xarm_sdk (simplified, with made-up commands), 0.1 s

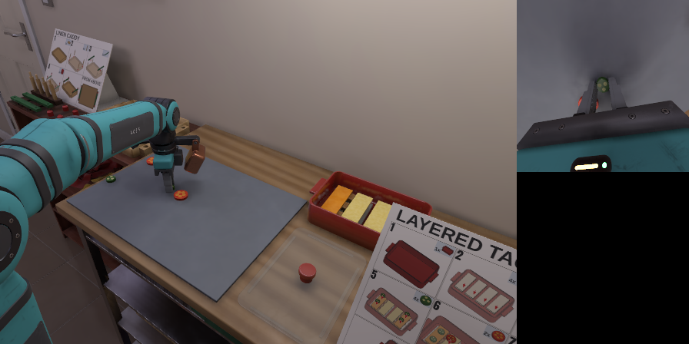R 454 419 21, 0 0 -100, 49 87 0, 22. Camera 208 -360 620, 48 67 -57, 82 -56 3
arm.set_servo_cartesian([454.3, 419.0, 21.2, -179.9, -0.2, 150.7])
arm.set_gripper_position(173)

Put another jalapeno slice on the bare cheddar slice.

arm.set_servo_cartesian([454.5, 418.7, 37.9, -179.9, -0.2, 150.7])
arm.set_gripper_position(153)
